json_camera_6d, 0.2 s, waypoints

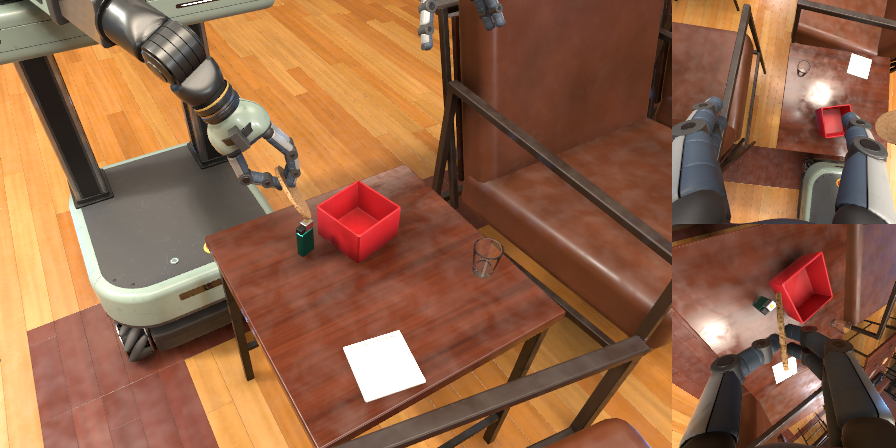R -84 -71 803, 48 58 66, 85 -50 -18, 1, tips 0 -10 145, 12 8 147, -12 9 146. L 201 -312 828, 29 92 26, -83 38 -41, 126, tips 0 75 145, 12 -74 147, -12 -74 147. Camera 1188, 0 -72 -69
{"right": {"position": [-0.084, -0.071, 0.803], "rotation": [-0.231, -0.643, 0.730, 0.845, -0.505, -0.176], "gripper": 0.001, "thumb": [0.000, -0.010, 0.145], "index": [0.012, 0.008, 0.147], "middle": [-0.012, 0.009, 0.146]}, "left": {"position": [0.201, -0.312, 0.828], "rotation": [0.480, 0.092, -0.873, -0.827, 0.380, -0.414], "gripper": 0.126, "thumb": [0.000, 0.075, 0.145], "index": [0.012, -0.074, 0.147], "middle": [-0.012, -0.074, 0.147]}}

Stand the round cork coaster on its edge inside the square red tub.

{"right": {"position": [-0.041, -0.097, 0.818], "rotation": [-0.120, -0.599, 0.792, 0.917, -0.373, -0.143], "gripper": 0.000, "thumb": [0.000, 0.000, 0.140], "index": [0.012, -0.001, 0.143], "middle": [-0.012, 0.002, 0.144]}, "left": {"position": [0.201, -0.312, 0.828], "rotation": [0.479, 0.092, -0.873, -0.827, 0.380, -0.414], "gripper": 0.126, "thumb": [0.000, 0.075, 0.145], "index": [0.012, -0.074, 0.147], "middle": [-0.012, -0.074, 0.147]}}
